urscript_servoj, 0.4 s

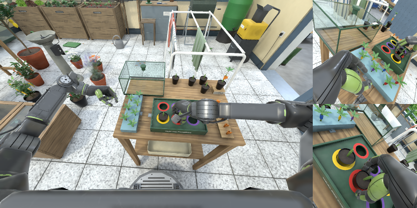R joints 76 50 -96 130 -144 67 -110, 407 -114 52, 0 0 -100, 93 36 0, 51, tips 14 13 124, 24 79 125, 6 79 125, -10 42 56, -22 41 51. L joints 42 46 -33 71 113 -83 -5, 475 227 88, -55 -65 -53, -81 57 14, 10, tips 15 -29 124, 16 -64 125, 6 -43 75, -10 -40 66, -21 -39 60. Torso joints 428. Base. Head 0 52. Camera 99 1 550, 62 0 -78, 0 -100 0
servoj([1.3209, 0.8752, -1.6813, 2.2733, -2.5046, 1.1698, -1.9162]) # right
rq_move(120) # right
set_thumb([0.014, 0.013, 0.124]) # right
set_index([0.024, 0.079, 0.125]) # right
set_middle([0.006, 0.079, 0.125]) # right
set_ring([-0.010, 0.042, 0.056]) # right
set_little([-0.022, 0.041, 0.051]) # right
servoj([0.7266, 0.7992, -0.5783, 1.2330, 1.9692, -1.4519, -0.0884]) # left
rq_move(229) # left
set_thumb([0.015, -0.029, 0.124]) # left
set_index([0.016, -0.064, 0.125]) # left
set_middle([0.006, -0.043, 0.075]) # left
set_ring([-0.010, -0.040, 0.066]) # left
set_little([-0.021, -0.039, 0.060]) # left
set_torso([0.428])
set_base([0.000, 0.000, 0.0000])
set_head([-0.0012, 0.8995])

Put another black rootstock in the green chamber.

servoj([1.3338, 0.8802, -1.6738, 2.2815, -2.4857, 1.1764, -1.9218]) # right
rq_move(98) # right
set_thumb([0.014, 0.010, 0.124]) # right
set_index([0.024, 0.084, 0.125]) # right
set_middle([0.006, 0.084, 0.125]) # right
set_ring([-0.010, 0.040, 0.062]) # right
set_little([-0.021, 0.040, 0.057]) # right
rq_move(228) # left
set_index([0.015, -0.064, 0.125]) # left
set_middle([0.006, -0.044, 0.075]) # left
set_base([0.000, 0.000, 0.0002])
set_head([0.0003, 0.8981])
